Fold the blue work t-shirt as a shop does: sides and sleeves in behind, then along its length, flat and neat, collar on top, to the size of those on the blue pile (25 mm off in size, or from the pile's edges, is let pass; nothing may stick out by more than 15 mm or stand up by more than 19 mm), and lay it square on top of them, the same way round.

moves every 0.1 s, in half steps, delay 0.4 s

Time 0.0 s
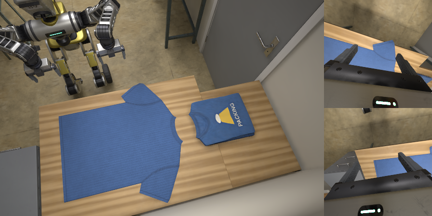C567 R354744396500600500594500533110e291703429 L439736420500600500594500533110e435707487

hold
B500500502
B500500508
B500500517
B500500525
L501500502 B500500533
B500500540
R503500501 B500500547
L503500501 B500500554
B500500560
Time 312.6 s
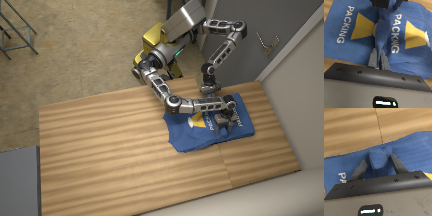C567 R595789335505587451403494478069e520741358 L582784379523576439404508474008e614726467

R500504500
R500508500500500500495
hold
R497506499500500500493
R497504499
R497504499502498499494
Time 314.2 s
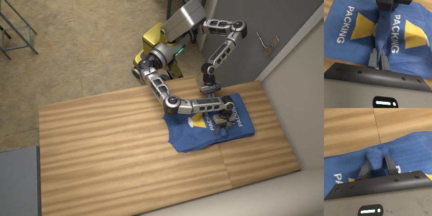C567 R592790335504587451403492478034e518741356 L582784379523576439404508474008e614726467

R497506497
R495506498502500499493
R495506498502500499500
R494506496501500502494
R494506496501500502500
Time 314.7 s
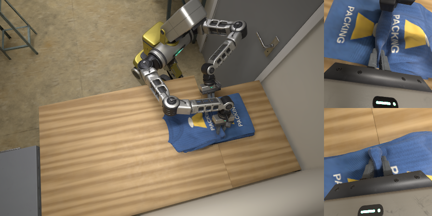C567 R592790334505587451403493478022e517741356 L582784379523576439404508474008e614726467

R492508497
hold
hold
R497508497501500502494
R497508497501500502494
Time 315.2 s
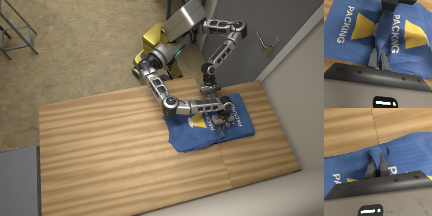C567 R591790334505587451403494478012e516741355 L582784379523576439404508474008e614726467

hold
hold
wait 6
R500504500 L503500501
R504500500 L507498501
R508496503500500500500 L510498502
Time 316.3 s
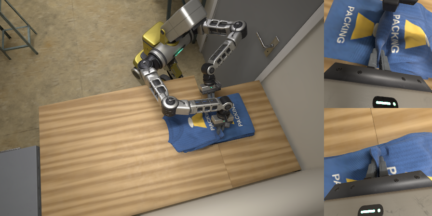C567 R590790334505587451403493478008e515741355 L582784379523576439404508474008e614726467

R511492504499500498500 L512498501498500501500
R514490503500500496500 L514498503
R516488502 L515498504
R517488504498500496500 L517498504497500499500
R520488506 L521496504
R525490507498498495500 L524498505497498499500
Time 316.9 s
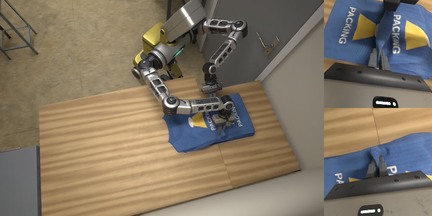C567 R592788335506587451403494478008e517740356 L584784379522576439404508474008e615726468

R527492506498498495500 L525500507497498499500
R529496507498498495500 L527500508496500500500
R532498508497498493500 L532500508
R536498508497498493500 L536500508496502500500
R539498509496498491500 L542500510494502501500
